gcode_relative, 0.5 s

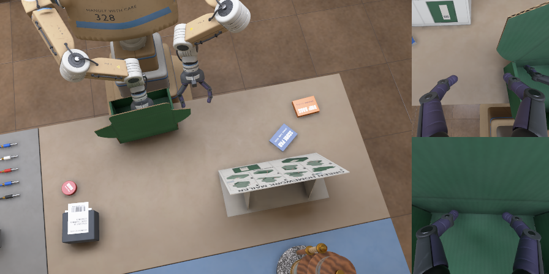R 454 11 36, 66 5 -75, 7 -100 -1, 84, tips 0 -50 146, 0 50 146. L 409 219 135, 57 1 -82, 1 -100 0, 87, tips 0 52 146, 0 -52 146. Base. Camera 1040 120 1545, -32 7 -94, 19 98 1

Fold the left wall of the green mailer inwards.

T1 G91 G1 X41.1 Y1.2 Z2.7 A0.0 B0.0 C0.0 S84.0
T2 G91 G1 X0.3 Y0.8 Z0.4 A0.0 B0.0 C0.0 S88.0
